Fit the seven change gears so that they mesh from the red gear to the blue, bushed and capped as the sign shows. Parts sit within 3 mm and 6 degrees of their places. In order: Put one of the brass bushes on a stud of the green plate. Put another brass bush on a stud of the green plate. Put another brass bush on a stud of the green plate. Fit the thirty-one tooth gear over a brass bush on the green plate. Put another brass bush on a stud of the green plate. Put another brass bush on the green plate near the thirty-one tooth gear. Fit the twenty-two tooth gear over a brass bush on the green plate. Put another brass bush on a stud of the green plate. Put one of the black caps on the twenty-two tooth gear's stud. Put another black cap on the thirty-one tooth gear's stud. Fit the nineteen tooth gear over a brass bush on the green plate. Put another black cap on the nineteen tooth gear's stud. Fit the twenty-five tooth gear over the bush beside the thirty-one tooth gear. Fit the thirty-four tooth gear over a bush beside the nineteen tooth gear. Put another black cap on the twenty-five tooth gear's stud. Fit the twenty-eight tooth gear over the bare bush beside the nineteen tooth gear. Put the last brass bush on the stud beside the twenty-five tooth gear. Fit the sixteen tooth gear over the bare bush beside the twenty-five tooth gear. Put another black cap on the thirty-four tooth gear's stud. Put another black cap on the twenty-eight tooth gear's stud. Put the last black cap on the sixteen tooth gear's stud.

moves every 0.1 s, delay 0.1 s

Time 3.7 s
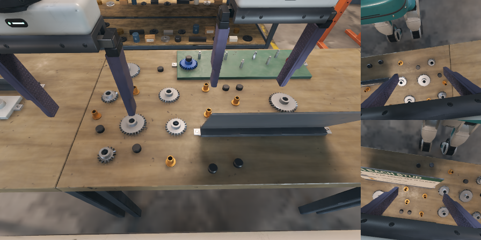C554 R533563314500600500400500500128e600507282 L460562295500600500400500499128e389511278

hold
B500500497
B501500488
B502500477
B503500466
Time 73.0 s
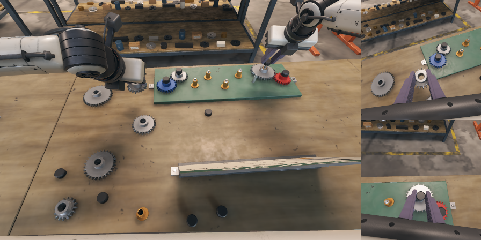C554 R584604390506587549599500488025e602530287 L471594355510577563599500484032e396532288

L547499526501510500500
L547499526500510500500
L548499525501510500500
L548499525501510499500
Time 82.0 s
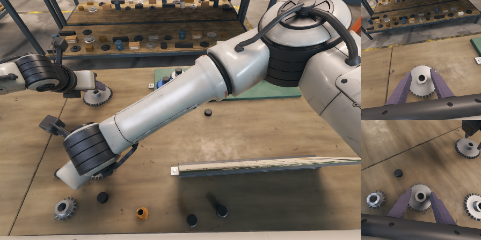C554 R440617295460587530560500580054e534531297 L422613364496576564600500506054e375540268

R500500500500500500460
R500500500500500500460
R500500500500500500460
hold
R500500500500500500460
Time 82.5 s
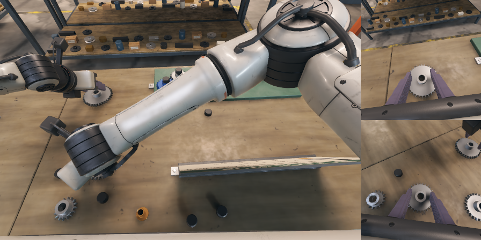C554 R440617295460586530560500580031e534532297 L422613364496576564600500506054e375540268

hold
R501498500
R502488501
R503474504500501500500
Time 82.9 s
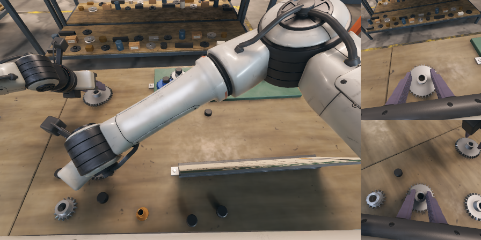C554 R441615295460587530560500580031e535531297 L422613364496576564600500506054e375540268

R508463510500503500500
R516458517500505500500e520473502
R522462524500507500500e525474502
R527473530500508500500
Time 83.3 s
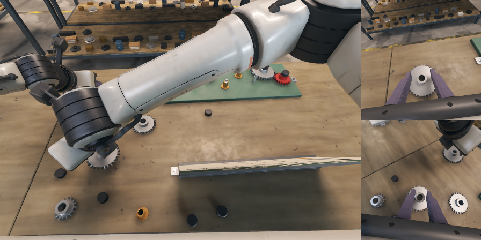C554 R447599302462587533566500576015e543520298 L422613364496576564600500506054e375540268

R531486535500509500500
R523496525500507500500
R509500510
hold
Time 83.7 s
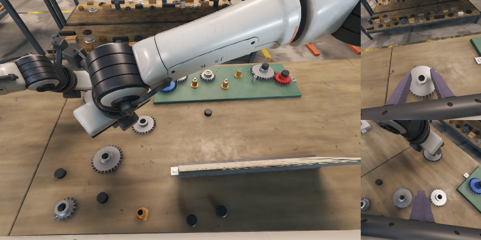C554 R456595312465586536572501569000e552518298 L421613364496576564600500506054e375540268

hold
R499502494500497500500
R498504488500493500540
R496508480500488500540
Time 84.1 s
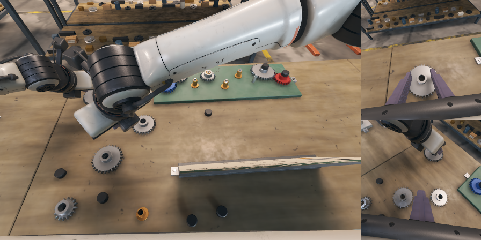C554 R456596310463587534569500573000e553519299 L422613364496576564600500506054e375540268

R495510474500484500540
R494511471500482500540
R494511470500482500539
R494511470500482500500
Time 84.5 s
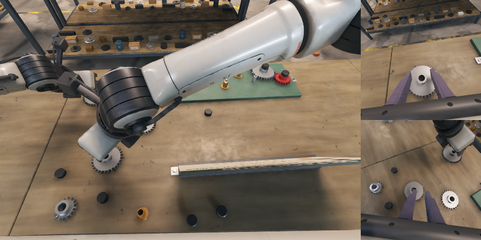C554 R453601298456586524547500588042e553522299 L422613364496576564600500506054e375540268

R494511471500482500500e496504500
R494511471500482500500
R494511471500483500500
R495511471499483500500
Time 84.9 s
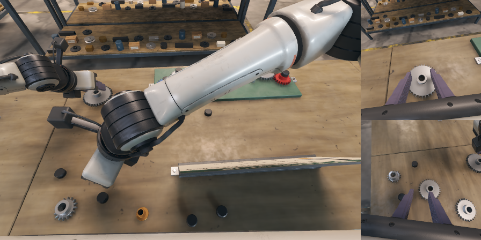C554 R450605285451586511522499598042e552524300 L422613364496576564600500506054e375540268

R494511471499482500500
R495512474500484500500
R496514478500487500500
R497516486500492500500e493507500
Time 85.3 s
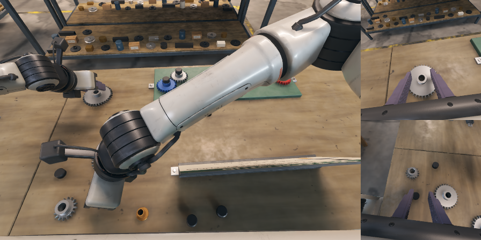C554 R448610274450586500500500600042e549527300 L422613364496576564600500506054e375540268

R499516495500497500500
R500511499
hold
hold
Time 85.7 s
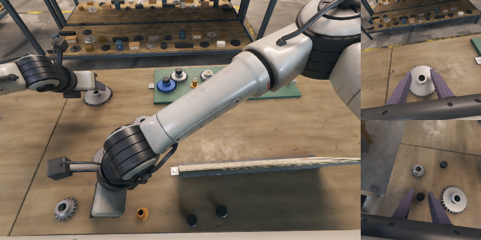C554 R448616272450586498495500600042e547531300 L422613364496576564600500506054e375540268

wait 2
R501504500
R501509501500499499500
R500509501
R500507500
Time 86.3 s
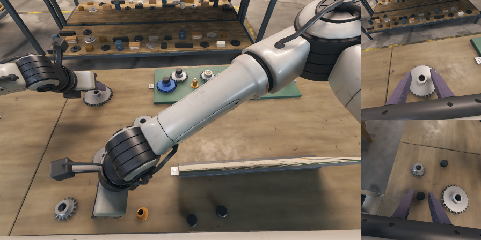C554 R448618272450587497494500600042e547532300 L422613364496576564600500506054e375540268

R500504499
hold
hold
R500500500500500500460
R500500500500500500460
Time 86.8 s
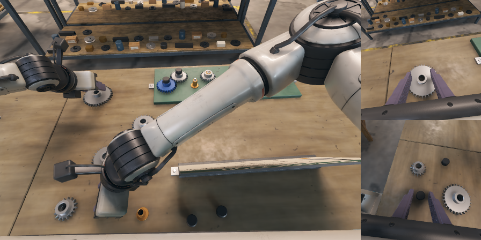C554 R448620272451587497494500600042e546533300 L422613364496576564600500506054e375540268

R500500500500500500460
hold
hold
R500500500500500500475
R500498500
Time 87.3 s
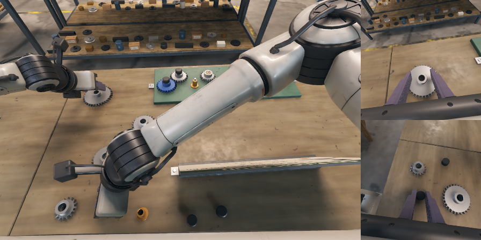C554 R448620272451587497494500600025e546533300 L422613364496576564600500506054e375540268

R501487502500501500500
R503474505500502500500
R509464512499504500500e517475500
R514460521499507500500e524472499
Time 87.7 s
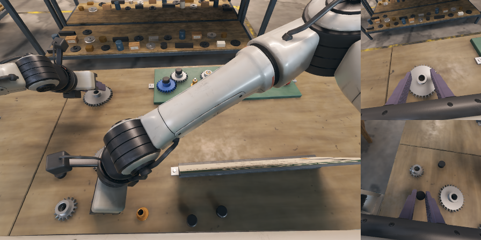C554 R450609275450587499497500600025e550526300 L422613364496576564600500506054e375540268

R520467530500510500500e529476498
R525478536500513500500
R528489541500515500500
R530497544500516500500
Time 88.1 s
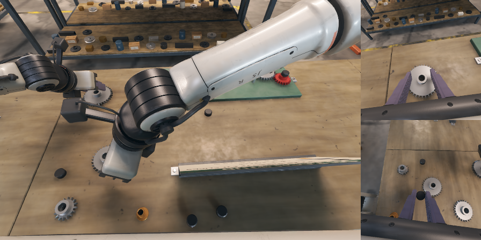C554 R461599290451587508517501599025e565519299 L422613364496576564600500506054e375540268

R531500545500516500500
R531501545500516499500
R530501545501516499500e524496494
R530500544501516500500
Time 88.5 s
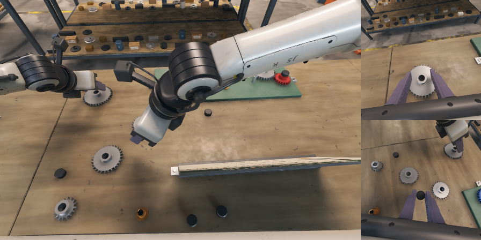C554 R475599310454587520540500592025e578519296 L422613364496576564600500506054e375540268

R530499545500516500500
R531500545500516500500
R531501545500516499500
R530500545501516499500e511499496
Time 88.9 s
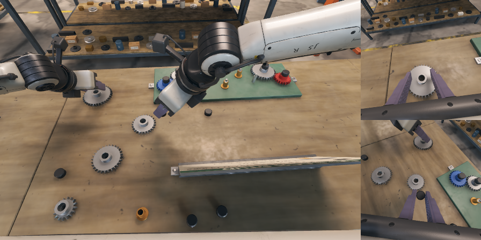C554 R489598330460587530561501579025e586520294 L422612364496576564600500506054e375540268

R530500544501516500500e508499497
R530499545501516500500e506501498
R531500545500516500500e503502499
R530500544500516500500
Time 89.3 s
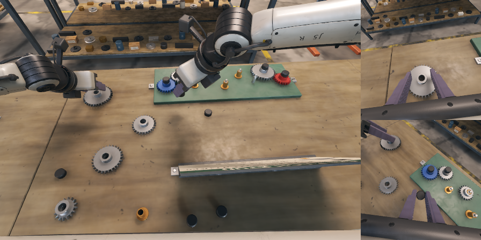C554 R501599347468587538577500564025e589520293 L422613364496576564600500506054e375540268

R530500544501516500500
R530500544501516499500
R530500544500516499500
R529500544500515500500
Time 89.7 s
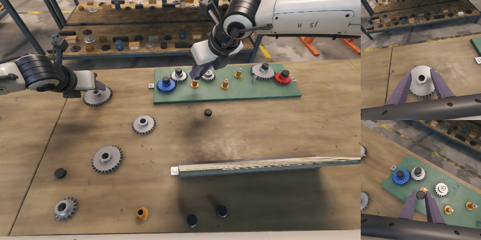C554 R515599367479587544590500543025e588522293 L422613364496576564600500506054e375540268

R527503540501514500500
R523506533501512500500
R514511520501508500500
R505514508
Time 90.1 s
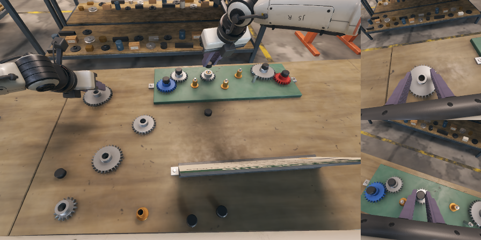C554 R526602383488587548597501524025e583527296 L422613364496576564600500506054e375540268

R501510502
hold
R500500500
hold
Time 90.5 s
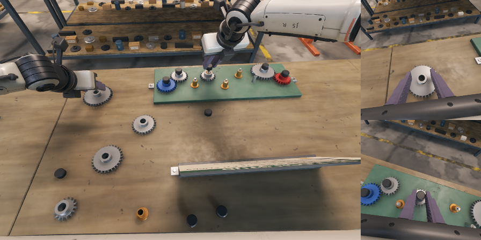C554 R527604384488587548597500523025e583528296 L422613364496576564600500506054e375540268

R500500500
R500502499
R500505499
R500508500
R500509500500500499510
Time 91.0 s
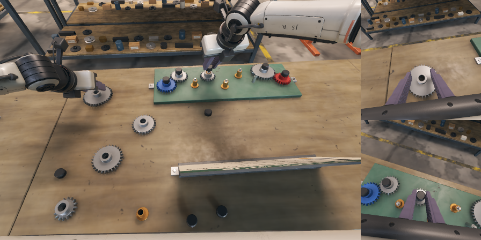C554 R527606384488587548597500523025e583529296 L422613364496576564600500506054e375540268

R500506500500500499509
R500505499500500500500
hold
hold
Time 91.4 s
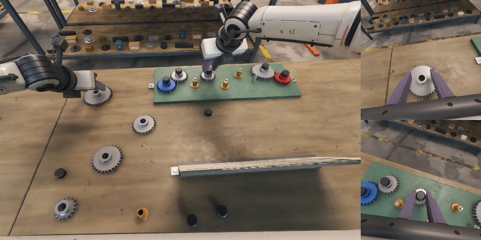C554 R527608384488587549597500523034e583530296 L422613364496576564600500506054e375540268

hold
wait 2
R499493504
R499487506500500500474e495492501
R499490504
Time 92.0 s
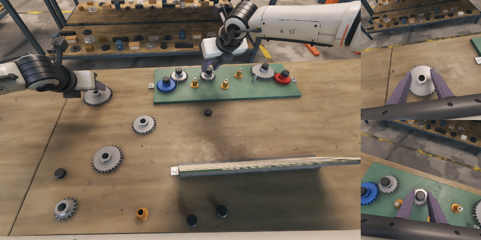C554 R526606385488587549597500523034e581528297 L422613364496576564600500506054e375540268

hold
hold
R500500500
hold
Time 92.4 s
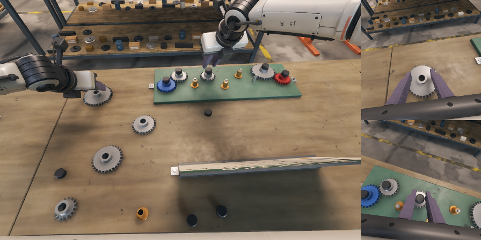C554 R526604385488587549597500523006e581528297 L422613364496576564600500506054e375540268

R500501500
R500508500
R500516500
R501520500
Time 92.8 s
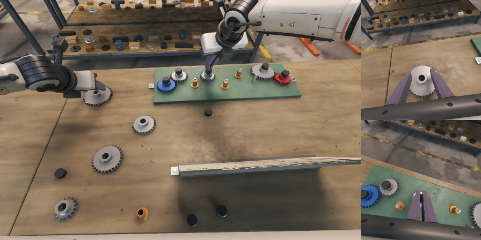C554 R526606386488586549597500523006e581529297 L422613364496576564600500506054e375540268

R501525500
R501527500
R501524500
R501512500
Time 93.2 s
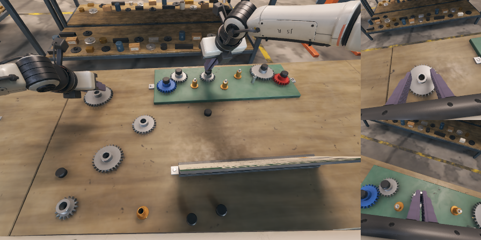C554 R526606387488585551597500523006e581530298 L422612365496576565600500506054e375541269

R501497500
R499486498
R495477495500500500540
R484483484499499500540
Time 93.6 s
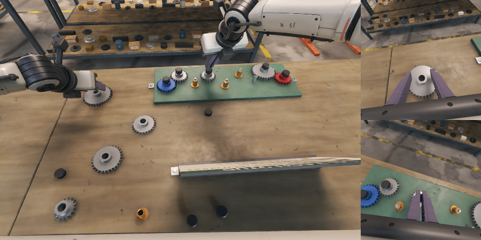C554 R526604385488587548597500523006e581528296 L422613364496577564600500506054e375540268

R473495474497498499540
R465499467497497499539
R463500464497496499500
R462500462497496499500e484489502
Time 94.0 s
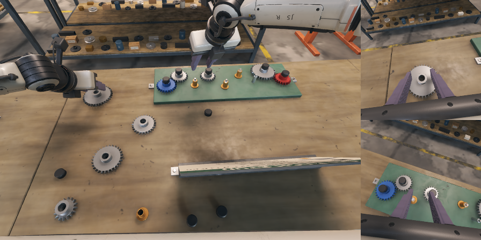C554 R515599375488588546597500526046e580523297 L422613364496576564600500506054e375540268

R462500462496497499500
R461500462496497499500
R461500462496497499500
R462500463497497499500
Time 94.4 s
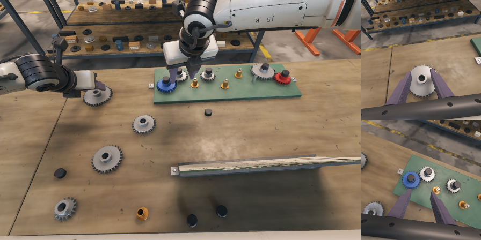C554 R496599356487591540595500532054e569519298 L422612364496576564600500506054e375540268

R462501463497496499500
R462504463496496499500
R463508464496497499500
R468520468497497499500
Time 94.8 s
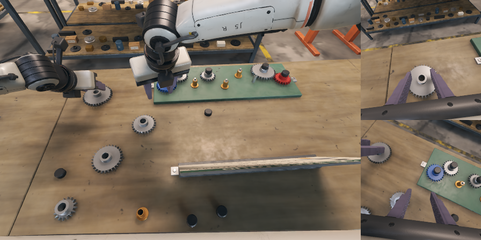C554 R479600340487593535593500536054e556518299 L422612364496576564600500506054e375540268

R474530474498497499500
R484529484e481511500
R492522493
R498512498
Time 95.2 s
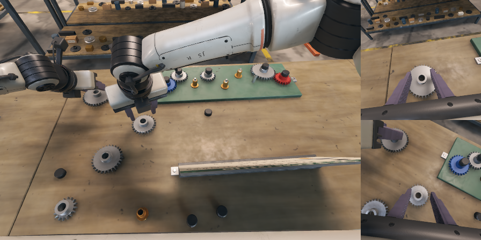C554 R469612330487594532592499539054e547524299 L422613364496576564600500506054e375540268

hold
hold
hold
R500505500499500500500
